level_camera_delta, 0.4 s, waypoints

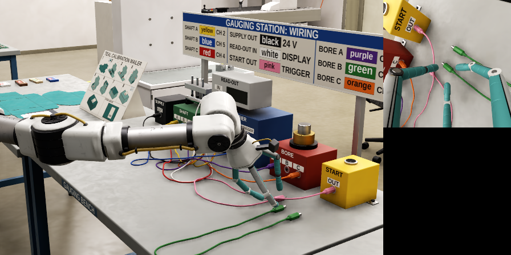R 194 547 1253, 47 82 33, -67 58 -46, 44, tips 0 -28 199, 24 14 199, -25 15 199. Base. Camera 1447, 0 28 96, 100 1 0

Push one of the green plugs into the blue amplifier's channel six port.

R511525508499502501489t500506500i494497500m505497500 B500500500
